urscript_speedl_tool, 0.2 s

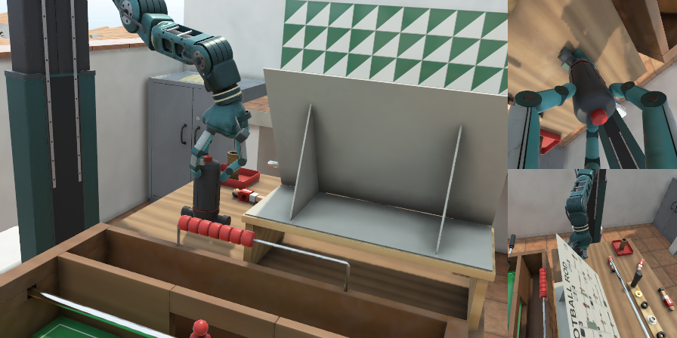R -76 345 1050, -29 96 4, -95 -29 10, 54, tips 0 -35 153, 30 18 153, -31 18 153. Camera 480, 2 31 95, 100 -6 0

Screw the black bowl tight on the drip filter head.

speedl(in_tool([-0.006, 0.001, 0.000, 0.02, 0.32, -1.11]), a=5)
rq_move(159)
set_thumb([0.000, -0.012, 0.003])
set_index([0.011, 0.011, 0.003])
set_middle([-0.011, 0.009, 0.002])
